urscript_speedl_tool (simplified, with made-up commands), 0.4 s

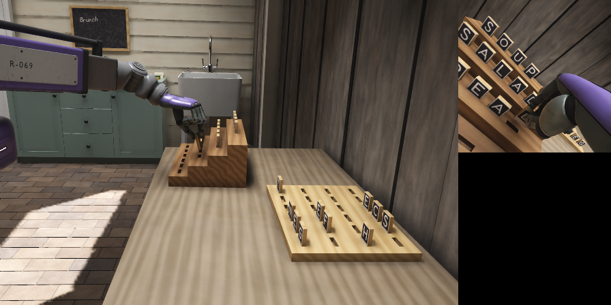R -87 257 1032, 33 94 -9, 94 -32 9, 4, tips 16 40 122, 22 60 122, 3 57 124, -9 31 78, -18 32 70. Base. Camera 382, 1 29 96, 100 -3 0

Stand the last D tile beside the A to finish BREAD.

speedl(in_tool([0.003, -0.010, 0.020, 0.00, 0.00, 0.00]), a=5)
rq_move(255)
set_thumb([0.000, 0.000, 0.000])
set_index([0.000, 0.000, 0.000])
set_middle([0.000, 0.000, 0.000])
set_ring([0.000, 0.000, 0.000])
set_little([0.000, 0.000, 0.000])
set_base([0.000, 0.000, 0.000])
